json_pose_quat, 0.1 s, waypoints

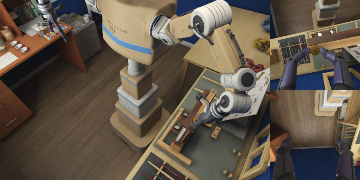R 338 -231 541, 0 0 -100, 0 100 0, 126, tips 0 -74 146, 0 74 147. L 227 581 402, -1 -35 -94, -100 7 -2, 22, tips 0 20 146, 0 -19 146. Base. Camera 643 673 1100, -41 -46 -79, -68 73 -6
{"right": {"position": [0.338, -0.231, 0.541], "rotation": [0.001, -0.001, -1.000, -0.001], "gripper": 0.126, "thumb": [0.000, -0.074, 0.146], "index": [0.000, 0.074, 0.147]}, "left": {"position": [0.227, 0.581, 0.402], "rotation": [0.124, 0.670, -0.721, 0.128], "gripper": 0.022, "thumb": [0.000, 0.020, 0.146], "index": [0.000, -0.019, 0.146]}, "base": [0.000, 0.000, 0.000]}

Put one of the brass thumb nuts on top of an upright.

{"right": {"rotation": [0.000, -0.001, -1.000, -0.001]}, "left": {"rotation": [0.075, 0.675, -0.729, 0.088], "gripper": 0.007, "thumb": [0.000, 0.014, 0.144], "index": [0.000, -0.011, 0.144]}}
